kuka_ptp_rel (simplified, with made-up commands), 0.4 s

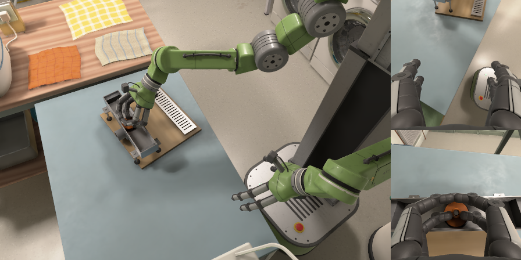R joints 31 -3 33 65 44 -65 70, 614 -412 98, 72 -1 -70, -1 -100 0, 0, tips 18 -9 130, 18 4 130, -18 15 130, -18 -15 130. L joints -7 -40 66 78 66 -105 58, 432 16 162, 19 -57 -80, -96 -27 -4, 126, tips 18 74 147, 18 -74 147, -18 -74 147, -18 74 147. Torso joints 726. Base. Camera 761 211 916, -32 -47 -82, -82 57 0

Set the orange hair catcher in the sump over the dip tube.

R: PTP_REL {A1 -0.03, A2 0.04, A3 -0.08, A4 -0.09, A5 -0.03, A6 0.15, A7 -0.09}
R: GRIP(23.4)
R: SET_thumb({thumb_x 0.0, thumb_y -13.4, thumb_z 1.9})
R: SET_index({index_x 0.0, index_y 18.8, index_z 2.4})
R: SET_middle({middle_x 0.0, middle_y 9.1, middle_z 2.0})
R: SET_ring({ring_x 0.0, ring_y -9.1, ring_z 2.1})
